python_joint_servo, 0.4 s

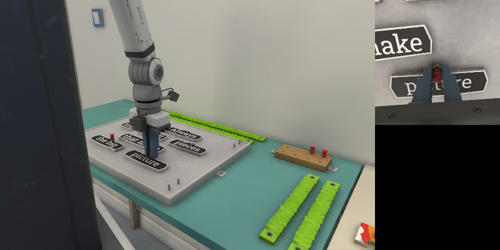R joints 65 25 135 0 20 12, 217 -334 841, 0 -1 -100, -97 -24 0, 13. Torso joints 482. Base. Camera -386 -16 1183, 75 -55 -36, -59 -81 0
arm.servo_j([1.132, 0.436, 2.350, -0.005, 0.350, 0.207])
arm.gripper.move(0.013)
torso.move(0.482)
base.move(0.000, 0.000, 0.000)

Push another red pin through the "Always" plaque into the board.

arm.servo_j([1.132, 0.430, 2.349, -0.002, 0.359, 0.203])
arm.gripper.move(0.026)
base.move(0.000, 0.000, 0.001)
